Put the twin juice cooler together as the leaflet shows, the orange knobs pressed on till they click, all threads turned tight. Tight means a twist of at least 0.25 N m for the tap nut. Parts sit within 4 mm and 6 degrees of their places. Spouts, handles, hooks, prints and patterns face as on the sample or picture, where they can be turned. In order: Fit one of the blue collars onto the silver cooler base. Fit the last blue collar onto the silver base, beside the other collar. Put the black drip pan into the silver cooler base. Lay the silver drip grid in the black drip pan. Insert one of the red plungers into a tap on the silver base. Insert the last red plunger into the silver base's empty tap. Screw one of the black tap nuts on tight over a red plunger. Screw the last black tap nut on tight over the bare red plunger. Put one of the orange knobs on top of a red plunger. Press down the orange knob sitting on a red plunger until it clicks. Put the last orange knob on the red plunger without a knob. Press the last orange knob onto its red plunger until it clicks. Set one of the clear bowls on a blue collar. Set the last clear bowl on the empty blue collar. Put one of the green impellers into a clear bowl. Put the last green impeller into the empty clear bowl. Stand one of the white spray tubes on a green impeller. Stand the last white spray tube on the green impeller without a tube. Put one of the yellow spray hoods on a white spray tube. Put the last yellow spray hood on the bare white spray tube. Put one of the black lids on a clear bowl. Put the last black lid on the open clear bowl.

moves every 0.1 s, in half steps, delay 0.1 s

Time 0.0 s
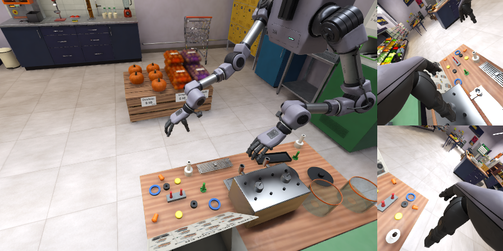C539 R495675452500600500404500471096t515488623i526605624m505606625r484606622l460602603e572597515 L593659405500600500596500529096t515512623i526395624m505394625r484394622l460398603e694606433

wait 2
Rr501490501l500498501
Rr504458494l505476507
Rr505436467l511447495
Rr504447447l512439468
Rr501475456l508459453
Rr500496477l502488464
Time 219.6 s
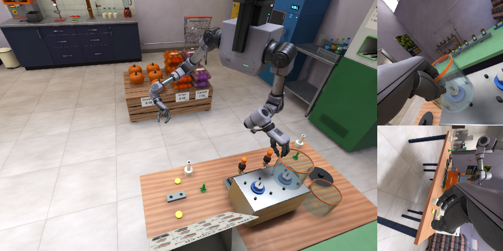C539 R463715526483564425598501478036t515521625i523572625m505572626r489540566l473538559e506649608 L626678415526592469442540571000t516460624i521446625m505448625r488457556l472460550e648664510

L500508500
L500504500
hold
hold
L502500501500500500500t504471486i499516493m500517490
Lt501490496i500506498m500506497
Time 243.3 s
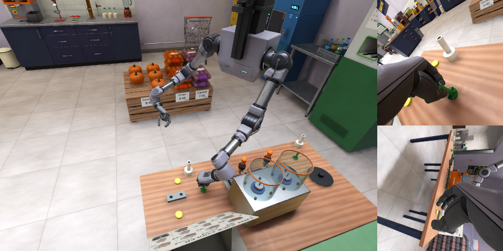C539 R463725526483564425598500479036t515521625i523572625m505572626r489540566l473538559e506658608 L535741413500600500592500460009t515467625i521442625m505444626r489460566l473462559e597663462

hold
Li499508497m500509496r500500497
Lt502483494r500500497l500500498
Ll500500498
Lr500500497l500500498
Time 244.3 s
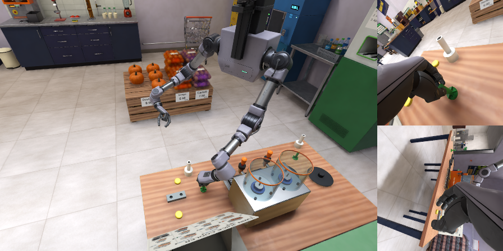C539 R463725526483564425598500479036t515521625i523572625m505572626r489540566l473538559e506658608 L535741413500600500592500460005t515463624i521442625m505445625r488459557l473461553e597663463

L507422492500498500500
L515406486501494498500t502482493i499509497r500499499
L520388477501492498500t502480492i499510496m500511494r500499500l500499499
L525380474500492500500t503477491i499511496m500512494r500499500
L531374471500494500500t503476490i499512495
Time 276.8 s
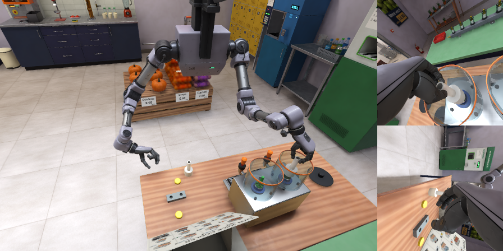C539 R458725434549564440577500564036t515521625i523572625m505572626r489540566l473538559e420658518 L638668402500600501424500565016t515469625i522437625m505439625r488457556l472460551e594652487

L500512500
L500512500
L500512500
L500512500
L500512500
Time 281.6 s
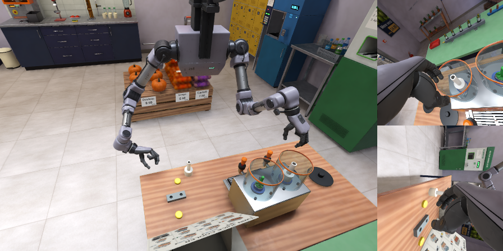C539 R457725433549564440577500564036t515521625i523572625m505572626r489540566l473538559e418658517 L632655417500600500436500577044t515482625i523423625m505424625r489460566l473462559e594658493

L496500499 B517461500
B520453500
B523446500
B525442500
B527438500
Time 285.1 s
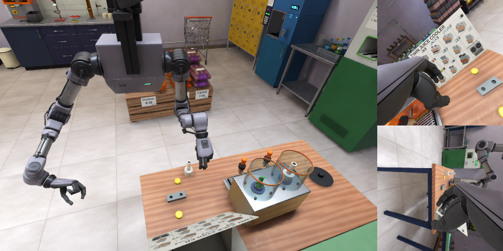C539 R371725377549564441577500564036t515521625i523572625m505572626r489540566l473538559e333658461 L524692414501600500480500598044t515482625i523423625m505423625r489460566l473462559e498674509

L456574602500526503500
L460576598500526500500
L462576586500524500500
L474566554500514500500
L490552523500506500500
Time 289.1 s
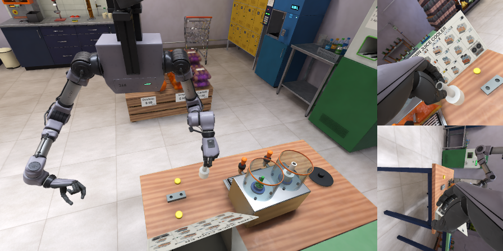C539 R371725377549564440577501564036t515521625i523572625m505572626r489540566l473538559e333658462 L533685408499600500482500598015t514468624i522437625m505438625r488458556l472461551e522671505

L557406428500484500500
L560406430498482499500
L562406435500482497500
L571404440501480498500
L576408446500478500500
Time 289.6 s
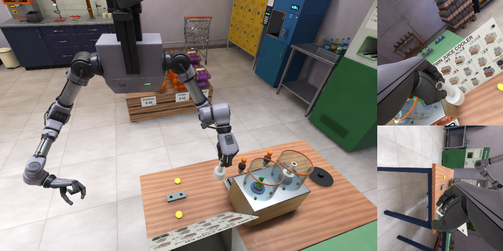C539 R371725378549564440577501564036t515521625i523572625m505572626r489540566l473538559e333658462 L548661390500600500468500595015t514468624i522437625m505438625r488458556l472461551e538664476

L586414458498474499500
L593422469498468499500
L607434484501460498500
L616452500501452498500
L622482521500446497500
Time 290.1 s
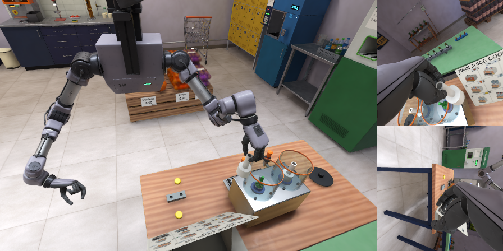C539 R371725377549564440577500564036t515521625i523572625m505572626r489540566l473538559e333658462 L572639380499600500444499583015t514468624i522437625m505438625r488458556l472461551e551648457

L617508536498444499500
L589534535498454499500
L560552526500468497500
L528568514500484497500
L507572504
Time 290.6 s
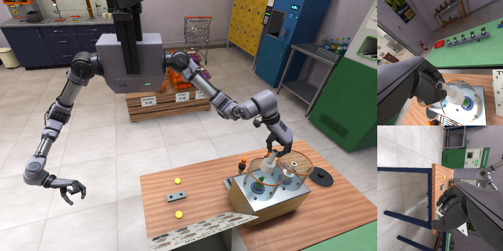C539 R371725377549564441577500564036t515521625i523572625m505572626r489540566l473538559e333658462 L597642386499600500415499553015t514468624i522437625m505438625r488458556l472461551e560642464

L500574500
L500574500
L499562502t505477491r500499500l500499499
L499552502
L498530499500500500500
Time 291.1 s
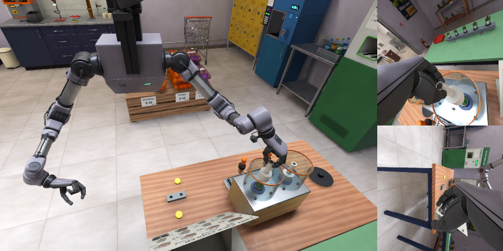C539 R371725377549564441577500564036t515521625i523572625m505572626r489540566l473538559e333658462 L598660387500600500414500551015t514468624i522437625m505438625r488458556l472460551e557649471

hold
hold
hold
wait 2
L502498501
hold
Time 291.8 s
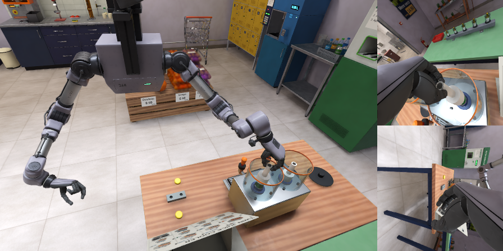C539 R371725377549564441577500564036t515521625i523572625m505572626r489540566l473538559e333658462 L598664387500600500414500551015t516468624i522437625m505438625r488457556l472460550e555650471

Lt502477492
hold
hold
L500502500
L497506500498500499500
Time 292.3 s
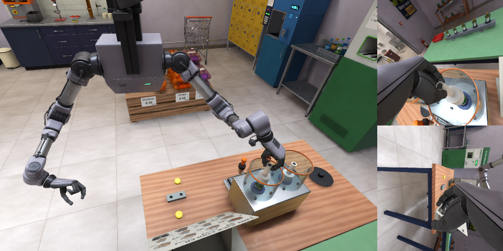C539 R371725377549564441577500564036t515521625i523572625m505572626r489540566l473538559e333658462 L598664387500600500414500551016t515468624i522437625m505438625r488457556l472460550e556650472

L496510502
L496510502498500499500
L497510500
L500512500
L500512500
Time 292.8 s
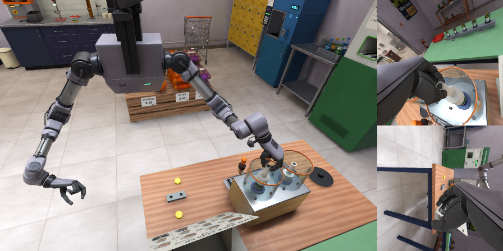C539 R371725377549564441577500564036t515521625i523572625m505572626r489540566l473538559e333658462 L598666387501600499414501551016t515468624i522437625m505438625r488457556l472460550e555651473

L500510500
L500510500
L500512500
L500512500
L500512500
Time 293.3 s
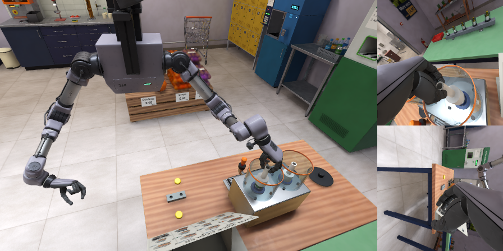C539 R371725377549564441577500564036t515521625i523572625m505572626r489540566l473538559e333658462 L598669387501600499414501551016t515468624i522437625m505438625r488457556l472460550e554652474

L500512500
L500512500
L500510500
L500510500
L500510500
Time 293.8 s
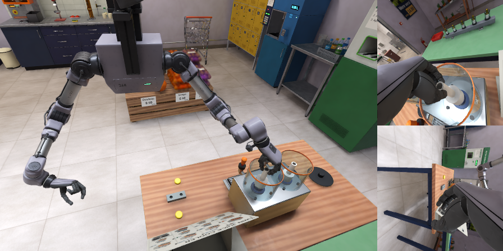C539 R371725377549564441577500564036t515521625i523572625m505572626r489540566l473538559e333658462 L598672387501600499414501551016t515468624i522437625m505438625r488457556l472460550e553653474

L500512500
L500512500
L500512500
L500512500
L500510500
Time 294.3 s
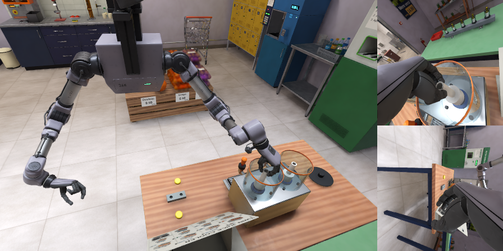C539 R371725377549564441577500564036t515521625i523572625m505572626r489540566l473538559e333658462 L598675387501600499414501551016t515468624i522437625m505438625r488457556l472460550e552654475

L500510500
L500510500
L498512499
L500512500
L500508500
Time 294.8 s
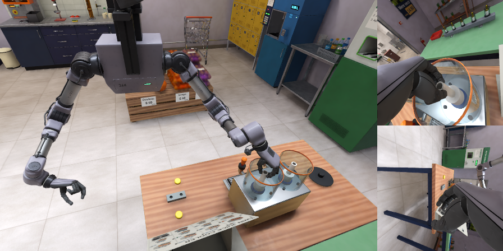C539 R371725377549564441577500564036t515521625i523572625m505572626r489540566l473538559e333658462 L598678387501600499414501551016t515468624i522437625m505438625r488457556l472460550e551655475

hold
L500504500
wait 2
Lt502488497i500506498m500506498
L499502502t500499500i500500501m500501500
Lt500501500i500499500m500499500
Li500499500
Lt500500499i500499499m500499499
Lt500500499i500499500m500499500
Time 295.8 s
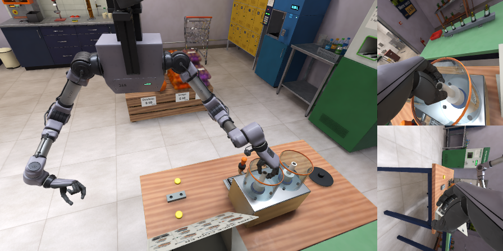C539 R371725377549564441577500564036t515521625i523572625m505572626r489540566l473538559e333658462 L598679387501600499414501551019t514471625i522436625m505436625r488457556l472460550e550655475

L500502500t500505500i500495500m500495500
Lt501507500i501493500m500493500r500502505l500501504
Li501495500m500494500r500503506l500501505
L500494500t501501500i500499500m500499500r500503507l500501505
L500470500t500502500i500498500m500498500r500501506l500501504
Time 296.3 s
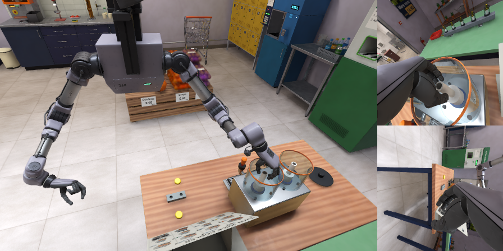C539 R371725377549564441577500564036t515521625i523572625m505572626r489540566l473538559e333658462 L598679387501600499414501551032t515477624i523429625m505429625r489460561l473461554e550655475

L498442499t500505500i501494500m500495500l500501504
L490422496500504500500t500509500i501490500m500491500l500501503
L472422492500512500500t500511500i501489500m500489500l500501502
L431444482502530501500t500510500i501492500m500491500r500500501
L392476475502548501500
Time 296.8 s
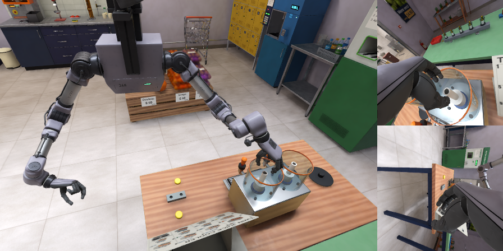C539 R371725377549564441577500564036t515521625i523572625m505572626r489540566l473538559e333658462 L594663386501600498417502556051t515486624i524419625m505420625r489460565l473462559e554652473

L369510474502558501500
L371532478502562501500i500499500
L375554482502562501500
L384570484499560502500
L390584489499560502500
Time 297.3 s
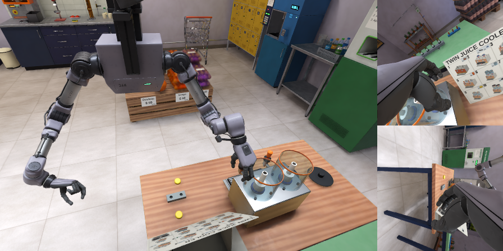C539 R371725377549564441577501564036t515521625i523572625m505572626r489540566l473538559e333658462 L561669380501600500457501590059t515491624i524416625m505416625r489460566l473462559e540662471

L393592492502560501500
L400598493502560501500
L407600491499556502500
L410606494499558502500
L409606495500558500500
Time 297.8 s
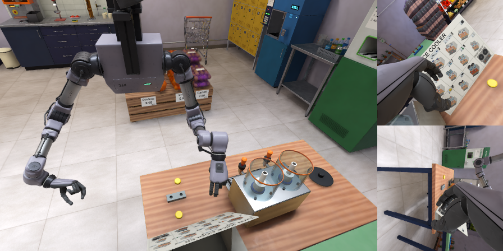C539 R371725377549564441577501564036t515521625i523572625m505572626r489540566l473538559e333658462 L535694378500600499508501600060t515491624i524416625m505416625r489460566l473462559e520672475

L410606494500558500500
L412604492500558500500
L413606491500560500500
L413604488500560500500
L417602489500556500500
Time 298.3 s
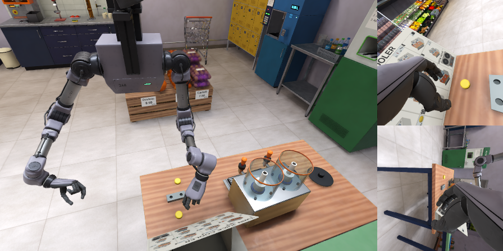C539 R371725377549564440577501564036t515521625i523572625m505572626r489540566l473538559e333658462 L512722376500600500558500581060t515491624i524416625m505416625r489460566l473462559e504674471

L427594490499550502500
L454580495500532500500
L480560499500514500500
L496530502498504499500
L500510503
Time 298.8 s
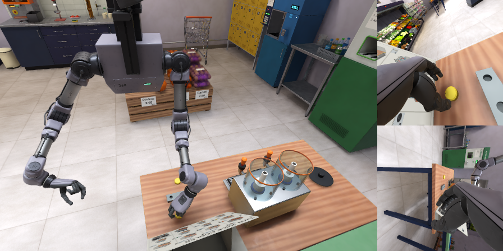C539 R371725377549564440577501564036t515521625i523572625m505572626r489540566l473538559e333658462 L499742374500600501580500560060t515491624i524416625m505416625r489460566l473462559e498671459

hold
hold
L503516500t500497500i500502500m500501500
L503532500t500494500i500505500m500505500
L503538500
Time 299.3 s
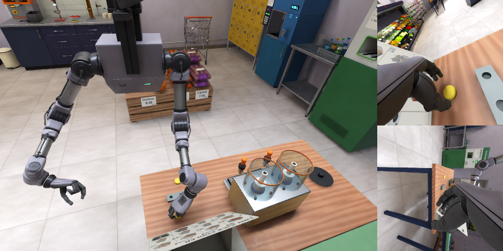C539 R371725377549564441577500564036t515521625i523572625m505572626r489540566l473538559e333658462 L499745374500600500580500560058t515490624i524417625m505417625r489460566l473462559e498671459

L501536498t500495500i500505500m500505500
L500532500t500496500i500505500m500505500
L500524500t500496500i500505500m500505500
L500516500t500496500i500505500m500505500
L500510500t500497500i500505500m500505500
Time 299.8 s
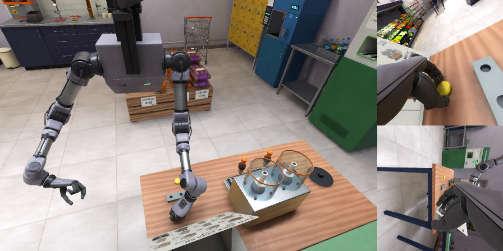C539 R371725377549564440577501564036t515521625i523572625m505572626r489540566l473538559e333658462 L499753374500600500580500560042t515482624i523425625m505425625r489460566l473462559e499669455

L500504500502500501500t500496500i500505500m500505500
L500502500i500504500m500505500
Lt500501500i500499500m500505500
Lt500497500i500502500m500501500
Lt501488498i500505499m500504499r500500498l500500499
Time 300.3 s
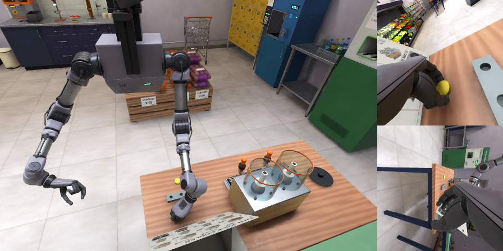C539 R371725377549564441577500564036t515521625i523572625m505572626r489540566l473538559e333658462 L499754374500600500580500560037t515481624i523429625m505431625r489460566l473462559e499669454

Lt501482497i499508499m500505498r500500497l500500497
Lt501487498i500506499m500505498
Lt501486497i499507498m500506497r500500497
L500496500t501486497i499508498r500500497l500500498
L502476501t501485497m500507498l500500498
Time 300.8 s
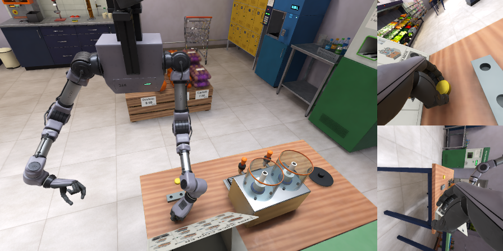C539 R371725377549564441577500564036t515521625i523572625m505572626r489540566l473538559e333658462 L499754374500600501580500560033t515479624i523430625m505431625r489460562l473462556e499669454

L507452501r500500497l500500498
L526432501t502484496l500499498
L546422502t502482496i499509498m500508497r500499497l500499498
L565410504500500500500t502480495i499510498m500509497l500499498
L575402505r500499498l500499498
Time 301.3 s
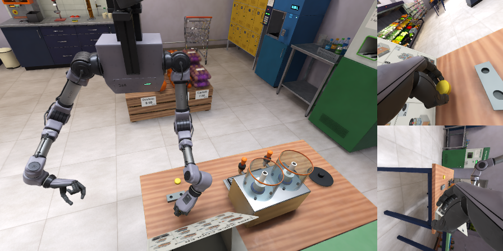C539 R371725377549564441577500564036t515521625i523572625m505572626r489540566l473538559e333658462 L505738374500600500580500560033t515478624i523430625m505431625r488460558l473462553e501671460

L578398507500498500500r500499498
L578398507500496500500l500499499
L577398509
L578396507502496501500i499511497r500498499l500499499
L577396509502496501500
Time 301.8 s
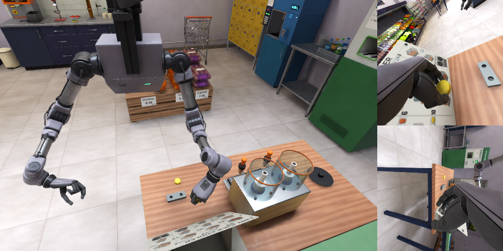C539 R371725377549564441577500564036t515521625i523572625m505572626r489540566l473538559e333658461 L526712376500600500579500562033t515478624i523429625m505431625r488458556l472460551e519670465

L576398510500496500500
L577398512500494500500
L579400513502494501500
L583402514502494501500
L586406514500492500500
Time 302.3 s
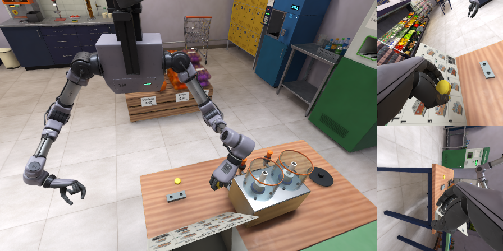C539 R371725377549564441577500564036t515521625i523572625m505572626r489540566l473538559e333658462 L546685380500600500576500565033t515478624i523430625m505431625r488457555l472460551e543659468

L592412516499492502500
L596420517499492502500
L606430518500490500500
L612444518500490500500
L620464517500490500500
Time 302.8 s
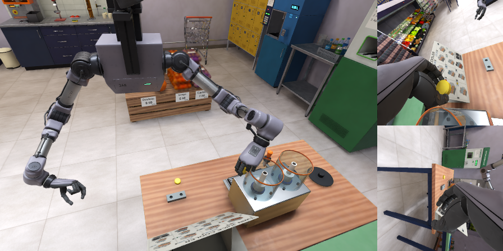C539 R371725377549564441577500564036t515521625i523572625m505572626r489540566l473538559e333658462 L571664384500600500570500571033t515478624i523430625m505431625r488457555l472460551e564640472

L622488515500492500500
L603518513500492500500
L579540510
L541550504501498498500
L513548501
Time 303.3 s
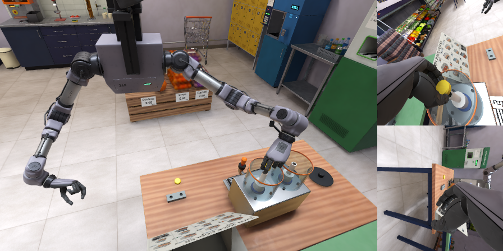C539 R371725377549564441577500564036t515521625i523572625m505572626r489540566l473538559e333658462 L597665388499600499565501576033t515478624i523430625m505431625r488457555l472460551e569630469

L501532498
hold
hold
hold
hold
L498504499501500498500
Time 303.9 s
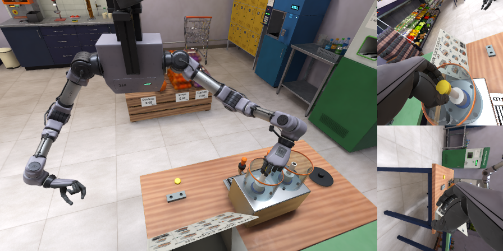C539 R371725377549564441577500564036t515521625i523572625m505572626r489540566l473538559e333658462 L598671387500600500565500576033t515478624i523430625m505431625r488457555l472460551e568632467

L500508497
L500510497
L498512499
L498512499
L500512500
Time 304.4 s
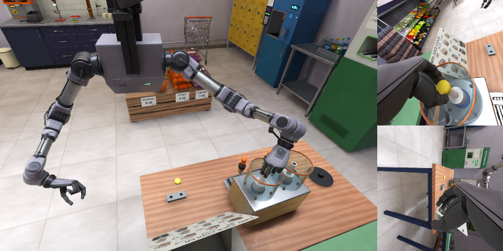C539 R371725377549564441577500564036t515521625i523572625m505572626r489540566l473538559e333658462 L598673387500600500565500576033t515478624i523430625m505431625r488457555l472460551e567633466

L500512500
L500512500
L500512500
L500510500
hold
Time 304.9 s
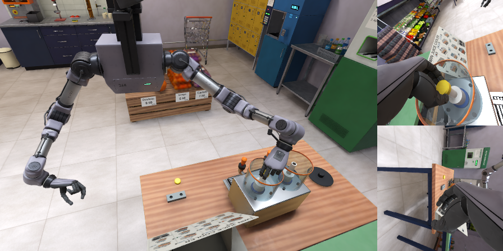C539 R371725377549564441577500564036t515521625i523572625m505572626r489540566l473538559e333658462 L598676387500600500566500576033t515478624i523430625m505431625r488457555l472460551e566634465

L500504500
hold
hold
L499502502t502485496i499508498m500506498
Lt501495499i500503499m500502499
Lt500501500i500499500m500499500
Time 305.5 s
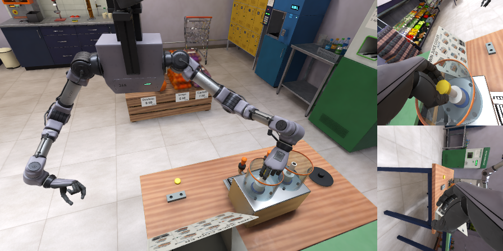C539 R371725377549564441577500564036t515521625i523572625m505572626r489540566l473538559e333658462 L598676387500600500565500576033t515478624i523430625m505431625r488457555l472460551e566634465

hold
Li500499500m500499500
Lt500501500i500499500m500499500
Lt500503500i500497500m500497500
L500500500t500505500i500495500m500493500r500501503l500501502
